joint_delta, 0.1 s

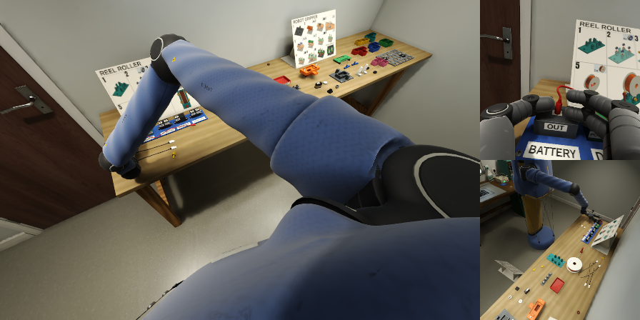R joints 89 -7 -135 83 -54 -81 -86, 943 160 910, 100 2 -8, 2 -100 7, 17, tips 0 -20 159, 15 19 160, -15 19 160. Torso joints 755. Base. Camera 121 -38 1560, 50 -29 -82, -50 -87 0

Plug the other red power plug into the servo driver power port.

R500500500500500500500499t500500500i500501499m500500500 B500500500
